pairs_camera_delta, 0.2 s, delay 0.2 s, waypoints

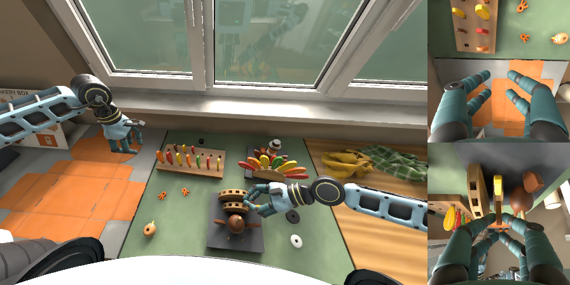R 122 201 482, -76 37 54, -8 77 -64, 5, tips 18 -10 131, 19 11 132, -19 6 130, -19 -6 130. L -299 14 520, -1 62 78, -8 78 -62, 27, tips 19 21 131, 19 -21 131, -19 -21 131, -19 21 131. Base. Camera 633, 0 -63 -78

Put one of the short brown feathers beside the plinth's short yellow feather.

R: position x=+10 y=-7 z=-9 rotation rx=+0.0 ry=-0.1 rz=+0.1 grip=+22 thumb thumb_x=+0 thumb_y=-12 thumb_z=+0 index index_x=+0 index_y=+10 index_z=-1 middle middle_x=+0 middle_y=+13 middle_z=+0 ring ring_x=+0 ring_y=-13 ring_z=+0 | L: position x=+66 y=-2 z=+41 rotation rx=-1.3 ry=-23.3 rz=-18.6 grip=+1 thumb thumb_x=+0 thumb_y=+1 thumb_z=+0 index index_x=+0 index_y=-1 index_z=+0 middle middle_x=+0 middle_y=-1 middle_z=+0 ring ring_x=+0 ring_y=+1 ring_z=+0 | base forward=+0 left=+0 turn_left=+0.0
